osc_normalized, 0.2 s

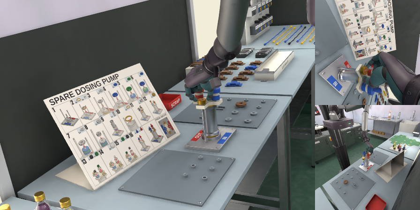R 489 45 967, 9 -51 -86, 98 18 0, 16, tips 11 25 124, 15 69 125, 6 44 65, -9 41 58, -22 40 53. Base. Camera -13 1119 1369, 50 -80 -32, -86 -49 -13

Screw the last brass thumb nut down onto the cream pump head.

[-0.010, 0.002, -0.001, 0.000, -0.005, 0.656, 0.78, 0.014, 0.029, 0.000, 0.000, -0.029, 0.001, 0.000, 0.000, 0.038, 0.000, -0.006, 0.041, -0.001, -0.003, 0.034, 0.000, 0.000, 0.000]
